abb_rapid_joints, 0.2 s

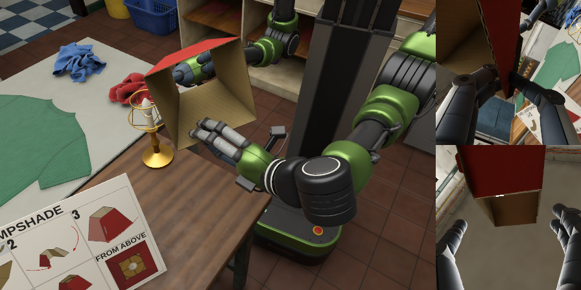R joints 14 -14 125 36 -7 -85, 555 -254 504, 71 38 59, -64 71 30, 118, tips 0 -68 146, 12 67 147, -12 67 146. L joints -15 52 47 60 -101 -66, 663 -175 459, -17 -98 13, -30 -7 -95, 0, tips 0 6 144, 12 -6 146, -12 -6 146. Torso joints 737. Camera 1007 24 857, -61 -30 -74, -43 90 -1
T_ROB_R: MoveAbsJ [14.1,-14.2,125.4,35.5,-7.3,-84.7], vmax, fine, tool0;
T_ROB_R: g_MoveTo 117.8;
T_ROB_R: Set_thumb [0.0,-68.2,145.5];
T_ROB_R: Set_index [11.5,66.8,147.0];
T_ROB_R: Set_middle [-11.5,66.6,146.5];
T_ROB_L: MoveAbsJ [-15.1,52.2,47.4,60.2,-101.1,-66.4], vmax, fine, tool0;
T_ROB_L: g_MoveTo 0.0;
T_ROB_L: Set_thumb [0.0,6.4,144.4];
T_ROB_L: Set_index [11.5,-6.2,145.7];
T_ROB_L: Set_middle [-11.5,-6.1,145.9];
Set_torso [737.2];

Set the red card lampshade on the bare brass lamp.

T_ROB_R: MoveAbsJ [13.4,-13.0,124.8,27.4,-6.2,-76.0], vmax, fine, tool0;
T_ROB_R: g_MoveTo 117.9;
T_ROB_R: Set_thumb [0.0,-68.0,145.2];
T_ROB_R: Set_index [11.5,67.2,146.9];
T_ROB_R: Set_middle [-11.5,66.7,146.8];
T_ROB_L: MoveAbsJ [-15.1,52.1,47.6,60.2,-101.2,-66.3], vmax, fine, tool0;
T_ROB_L: Set_thumb [0.0,-10.0,136.1];
T_ROB_L: Set_index [11.5,11.5,136.1];
T_ROB_L: Set_middle [-11.5,10.8,137.0];
